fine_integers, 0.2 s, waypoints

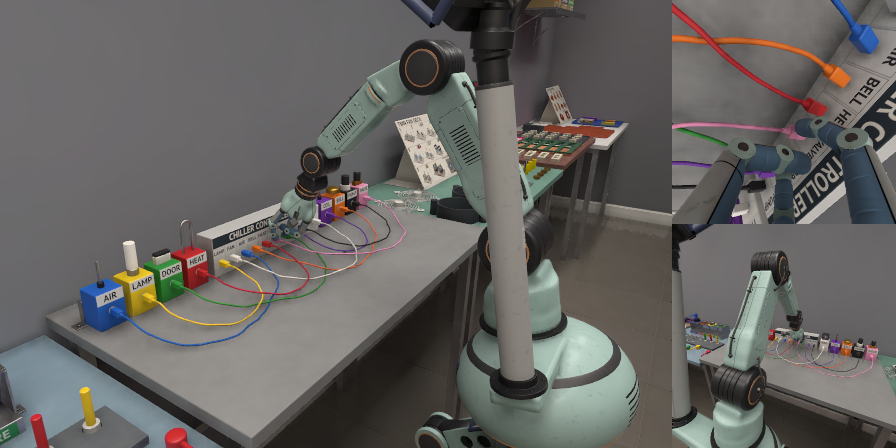R 553 1 873, 48 1 -88, 88 0 48, 25, tips 0 18 120, 19 11 146, -19 11 146. Base. Camera -253 933 1354, 53 -77 -34, -82 -57 1
55271,99,87310,19431,19487,5017,2527,0,1818,11958,1883,1077,14640,-1922,1075,14637,0,0,0

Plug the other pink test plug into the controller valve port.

52858,80,89992,19532,19573,4925,7781,0,-4747,14601,4433,2556,14644,-4473,2554,14641,-7,-1,0
